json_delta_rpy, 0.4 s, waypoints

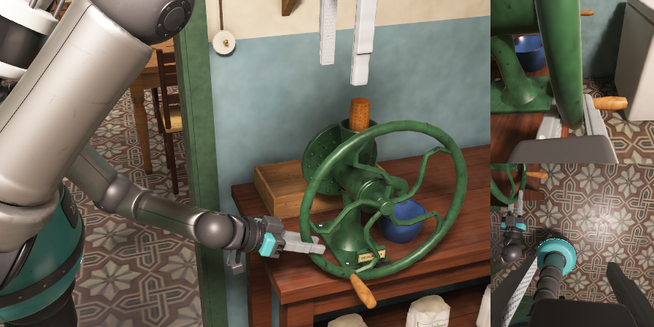R 444 -108 583, 0 0 -100, 0 -100 0, 80. L 517 116 133, 92 4 -39, 5 -100 1, 20. Camera 195 -621 743, 21 86 -46, 97 -25 -3

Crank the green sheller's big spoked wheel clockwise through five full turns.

{"right": {"position": {"x": -3.1, "y": -0.2, "z": 1.1}, "rotation": {"roll": 0.0, "pitch": -0.2, "yaw": 0.0}}, "left": {"position": {"x": -9.7, "y": 2.5, "z": 110.0}, "rotation": {"roll": 1.8, "pitch": 5.6, "yaw": -0.2}, "grip": 0.00}}
